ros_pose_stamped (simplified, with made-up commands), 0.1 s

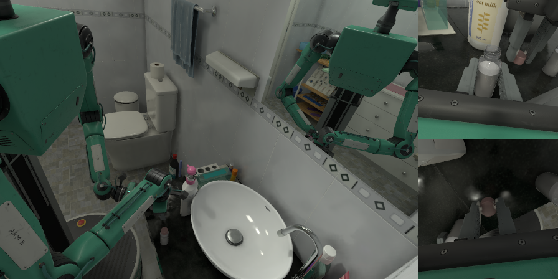R 416 -13 47, 8 4 -100, 5 -100 -3, 23. L 366 47 46, 98 -8 -17, -8 -100 0, 29. Base. Camera 487 -559 852, 10 80 -60, 99 -3 13
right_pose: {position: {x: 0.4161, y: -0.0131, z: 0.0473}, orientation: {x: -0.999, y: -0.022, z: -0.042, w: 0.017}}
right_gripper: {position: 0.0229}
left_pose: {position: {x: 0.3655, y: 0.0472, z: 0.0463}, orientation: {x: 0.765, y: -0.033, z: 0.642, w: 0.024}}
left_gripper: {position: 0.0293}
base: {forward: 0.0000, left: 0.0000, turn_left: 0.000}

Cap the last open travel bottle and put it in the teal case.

right_pose: {position: {x: 0.4155, y: -0.0138, z: 0.0635}, orientation: {x: -0.981, y: -0.178, z: -0.064, w: 0.034}}
right_gripper: {position: 0.0130}
left_pose: {position: {x: 0.3653, y: 0.0473, z: 0.0456}, orientation: {x: 0.766, y: -0.032, z: 0.642, w: 0.025}}
left_gripper: {position: 0.0196}
